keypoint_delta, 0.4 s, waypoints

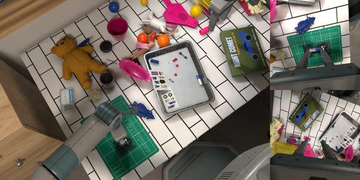R 259 887 574, 0 100 0, -73 0 -68, 60. L -142 1023 178, 0 100 1, 50 1 -86, 48. Camera 1099, -7 94 32, 100 7 0

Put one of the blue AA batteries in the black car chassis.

R500500500 L475525483494500506502500489
